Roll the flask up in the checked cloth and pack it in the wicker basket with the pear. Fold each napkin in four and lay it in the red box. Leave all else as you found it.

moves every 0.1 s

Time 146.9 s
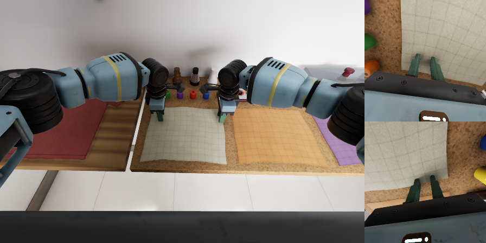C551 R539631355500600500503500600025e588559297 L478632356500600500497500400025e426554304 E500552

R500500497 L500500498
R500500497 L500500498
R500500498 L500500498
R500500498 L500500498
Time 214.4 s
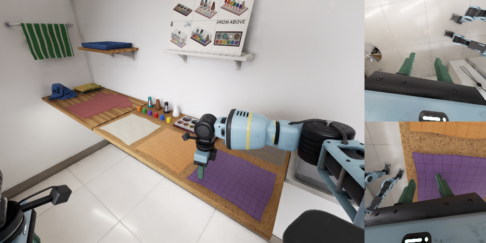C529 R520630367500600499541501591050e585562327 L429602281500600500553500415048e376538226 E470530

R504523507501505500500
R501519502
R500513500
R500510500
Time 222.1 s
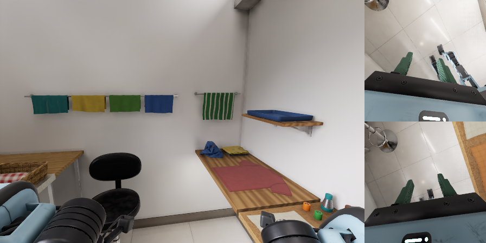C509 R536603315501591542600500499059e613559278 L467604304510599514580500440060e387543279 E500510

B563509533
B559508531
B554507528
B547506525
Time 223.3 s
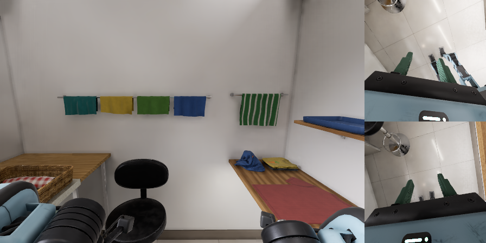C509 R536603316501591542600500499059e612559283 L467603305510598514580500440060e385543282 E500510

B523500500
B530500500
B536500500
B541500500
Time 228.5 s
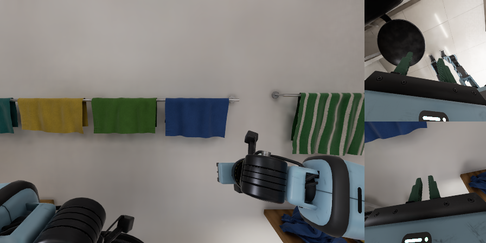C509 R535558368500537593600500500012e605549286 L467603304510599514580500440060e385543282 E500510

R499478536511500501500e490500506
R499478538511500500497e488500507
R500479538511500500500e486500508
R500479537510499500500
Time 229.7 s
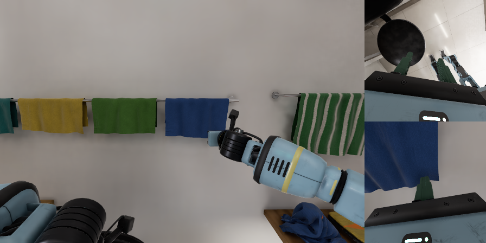C509 R535541409500509600600499500000e584549296 L467604305510599514580500440060e385543282 E500510

R499500517
R499500516
R500500514
R500500512
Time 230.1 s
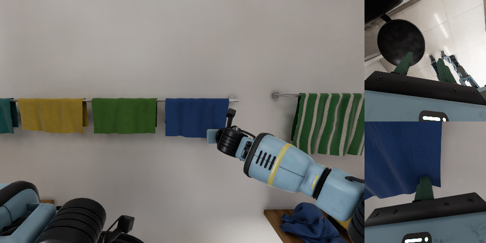C509 R535541416500509600600500500000e577549298 L467604305510599514580500440060e385543282 E500510

R500500509
R500500506
R500500503
hold
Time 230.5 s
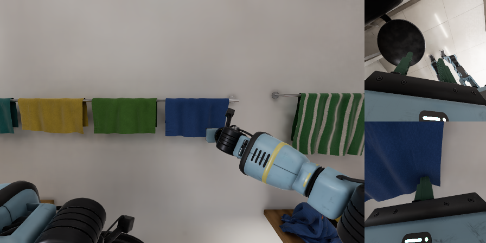C509 R535541419500509600600500500000e573549298 L467604305510599514580500440060e385543282 E500510

R500500501
hold
hold
hold
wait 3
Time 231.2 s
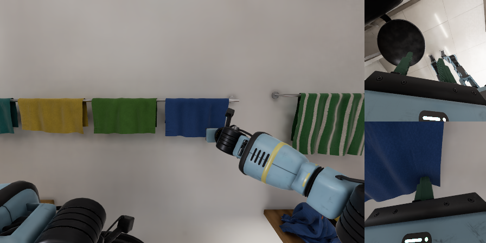C509 R535541419500509600600500500000e572549299 L467604305510599514580500440060e385543282 E500510

R500501496 L500499502502500501500
R500501490500500500510 L500497505504500502500
R501501482500500501507e523499496 L500495508506501504500
R501501476500500501509e528499493 L500493511509501505497
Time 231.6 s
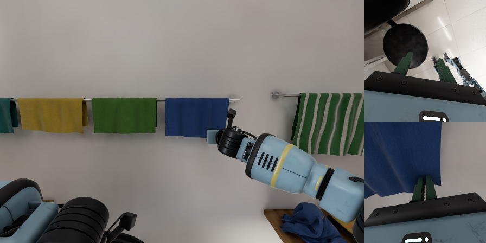C509 R535541413500509600600500500004e578549297 L466602307506598521579508440060e387541282 E500510

R501502474e526501493 L501492512511501506500
R500501475500500500503e522501494 L501491514512502506500
R500504480e517502495 L500492514511502506500
R500503485e513502496 L500491514511501506500
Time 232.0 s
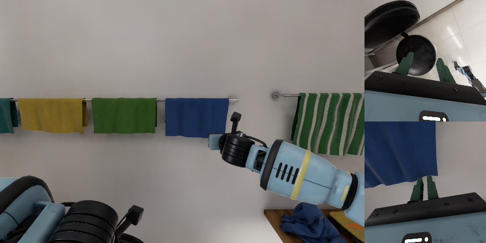C509 R535542403500509600600500500011e588550295 L467598313499593538577525441057e391537284 E500510

R500500486501500499500e511501496 L500490514512501507500
R500504487501501499503e510502496 L500491513511501507500
R500501487501501499500 L501489514512501506500
R500503488501501498500 L500491514512502506500
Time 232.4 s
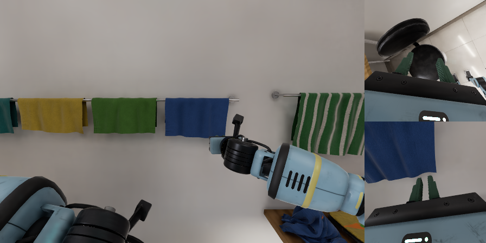C509 R535543397501508600600498499014e592550293 L467594319491584554572543446057e396533286 E500510

R500502488501501497500 L500490513511502507500
R500503488501501497504 L501490513511501506497
R500502489501501496500 L501490513512501506500
R500503489502501496500 L500490513512501506500
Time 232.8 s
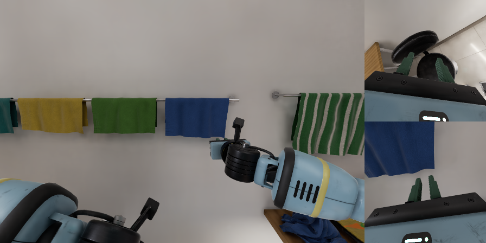C509 R535544392503506600600493498018e595551292 L467589325484572568566559453054e400531287 E500510

R499502488502502496500 L500489513511501506500
R499503489502502495503 L501490513511501507500e513490502
R499501490503502494500 L501490513512502507500
R500502490503502494500 L501489513512502506500
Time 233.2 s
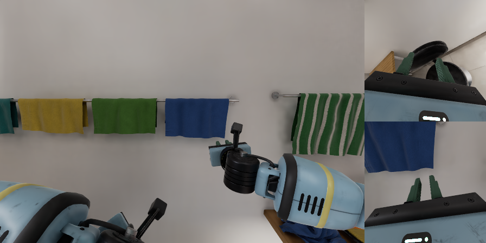C509 R535545388506502600599486495021e596551292 L467586331480559578559571462054e405528288 E500510

R500504490502502494500 L501490513511501506500
R500502490503502494503 L501489513511501506500
R499501490504503493500 L501489512511501506500
R499502490504503492500e499496500 L501489512511501506497
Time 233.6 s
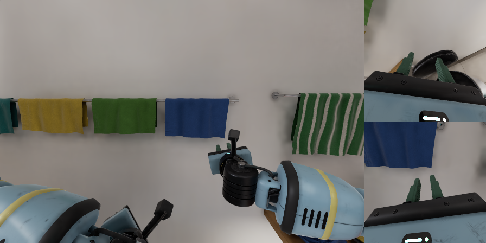C509 R535546384509496600597477490024e597552292 L468581336477543587552581474054e410526289 E500510

R499502491503503492500 L501489512512502507500
R499502492503503492504 L502489512512502507500
R498503492504503491500 L502489512511501506500
R499502492505503491500 L502489512511501506500
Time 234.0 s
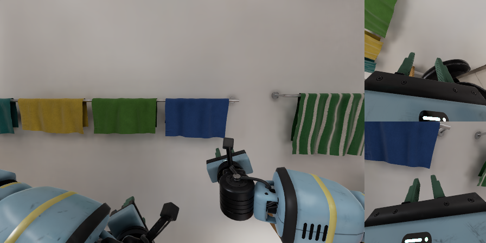C509 R534547379513488598592464483028e596551292 L469576342475522594542590490051e414525290 E500510

R499502492505504491500 L501489512511501506500e510496501
R499502492504504490503 L501489511512502506500e511494500
R498502492504504489500 L502489511512502506500e512497501
R498502493505504489500 L502489511511501507497
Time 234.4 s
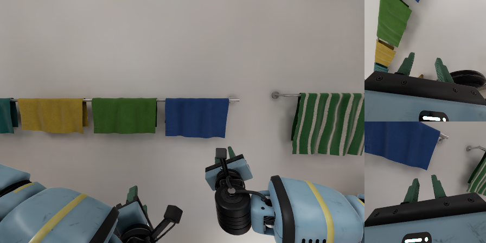C509 R533548375516479596584451475031e595551292 L470570347477503597533594505051e419523290 E500510

R498502493506504489500 L502489511511501507497
R498501493506504488503e494496502 L502488511511501506500
R498502494505505488500 L502489510511501506500
R498501494506505488500 L502489510512502506500
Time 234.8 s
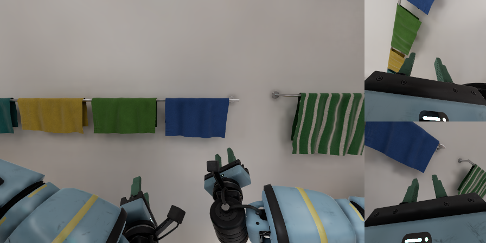C509 R533549373518468593572439465034e593550293 L470565352479484596524595521048e424523291 E500510

R497503494506505487500 L502490511512502506500
R498503495506505487504 L502489511511501506500e506505503
R498502496506505487500 L503489510511501506500e501510505
R497502495506505486500 L503489510511502507500e497511505
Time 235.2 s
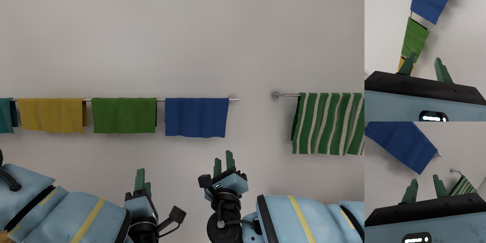C509 R531550370517456588555430454038e590550294 L472561357484465592516591537048e426526293 E500510

R496500495507505485500 L502488510511502507500e497512505
R496506496506505485503 L502493510511501506497e496515506
R497502497507506485500e492498503 L502489510512501506497e497514505
R496501497508506485500e494502502 L503488509512502506500e496512504
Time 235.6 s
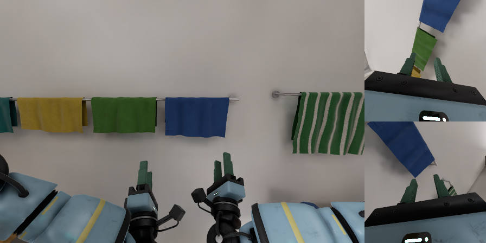C509 R530550368513443581533425442041e587549295 L473555361490448585508585553045e424531294 E500510

R495500496508506484500e499510501 L503488509511502506500e497512503
R496506497507506484503e501514501 L502492509511501507500e497514504
R496502498507505484500e503512500 L503490509511501506500e496513503
R496504498507505485500e502510500 L503492508510501506500e496513503
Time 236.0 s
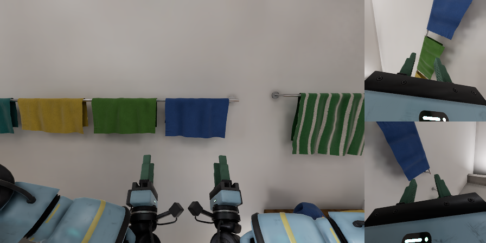C509 R528552367504433574510427433044e587554296 L474552365497434575502575566045e423537296 E500510

R497502498505504489500e501507500 L502493506508501504500e496510502
R497501499503503493500 L501496503505501502500e496507501
R499500500502501496500 L500499501
L500500501500500501500
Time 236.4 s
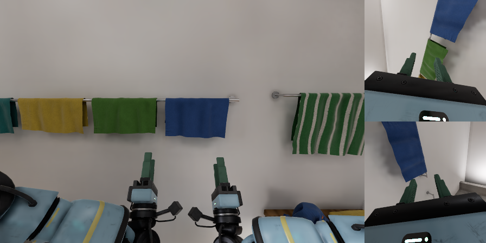C509 R527553367500429571500429429044e587556296 L474550367499429571500571571045e422541297 E500510

R501499500500500500500
L500500500
hold
B508497500
B522493501
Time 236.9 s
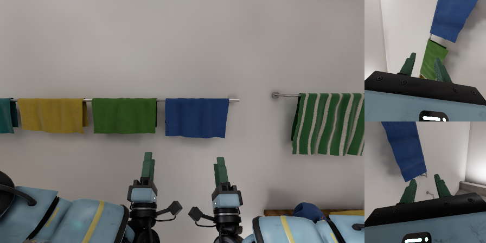C509 R527552367500429570500430429044e588556297 L474549367500429571500571571045e422541298 E500510

B536488501
B546484502
B551483502
B549484502
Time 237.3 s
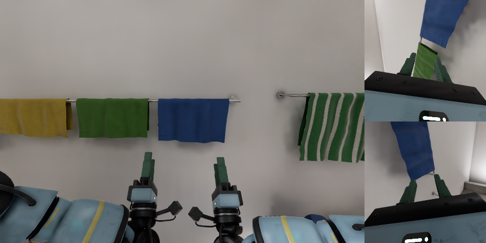C509 R527553367500429571500429429044e587556295 L474550367500430571500571570045e422540297 E500510

B541486501
B529490501
B514496500
hold
